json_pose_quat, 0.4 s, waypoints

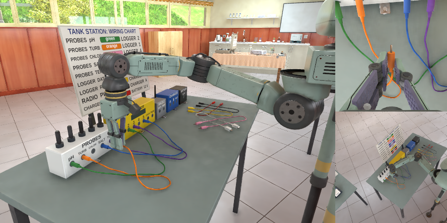R 715 249 99, 1 1 -100, -7 -100 -1, 12. Base. Camera 275 750 436, 44 -83 -34, -89 -47 0
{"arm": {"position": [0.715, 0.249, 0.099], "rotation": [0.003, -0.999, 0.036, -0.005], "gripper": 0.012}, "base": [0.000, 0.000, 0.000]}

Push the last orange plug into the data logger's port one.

{"arm": {"position": [0.726, 0.142, 0.097], "rotation": [0.001, -1.000, 0.013, 0.000], "gripper": 0.000}}
